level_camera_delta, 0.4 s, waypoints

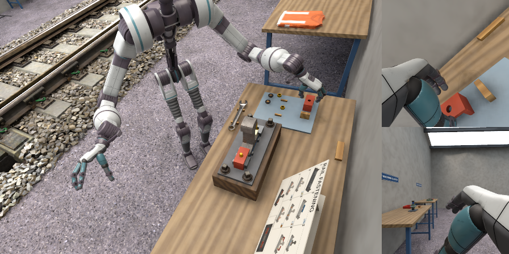R -562 838 556, 15 60 -79, -61 -57 -55, 119, tips 21 -14 152, 30 130 154, 6 130 155. L 532 1009 1106, 9 98 15, -87 1 50, 63, tips 21 -16 153, 30 -100 155, 6 -100 155. Base. Camera 1112, -12 71 69, 99 17 0

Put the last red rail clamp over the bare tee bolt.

R500500500t500500500i500500500m500500500 L502537504501500500499t500500500i500500500m500500500
